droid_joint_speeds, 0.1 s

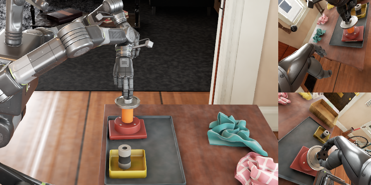R joints 133 -1 -119 79 -68 106 -31, 500 -45 189, 1 0 -100, 9 -100 0, 35, tips 14 22 124, 24 71 125, 6 72 125, -9 41 58, -21 40 53. L joints 91 59 -49 110 91 -87 10, 478 235 239, 0 0 -100, -77 64 0, 56, tips 15 -11 125, 23 -82 126, 6 -82 125, -10 -40 66, -22 -39 59. Torso joints 188. Base. Camera 591 -1506 945, -3 89 -46, 100 4 2

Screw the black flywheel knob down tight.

[0.13, 0.26, 0.15, 0.66, -0.57, -0.41, -0.80, 0.61, -0.002, -0.010, 0.002, 0.002, 0.010, 0.002, 0.000, 0.000, 0.000, 0.000, -0.010, -0.001, 0.000, 0.000, 0.000, 0.00, 0.00, 0.00, 0.01, 0.00, 0.00, 0.00, 0.41, 0.000, 0.000, 0.000, 0.000, 0.000, 0.000, 0.000, 0.000, 0.000, 0.000, 0.000, 0.000, 0.000, 0.000, 0.000, 0.000, 0.000, 0.000, 0.00]
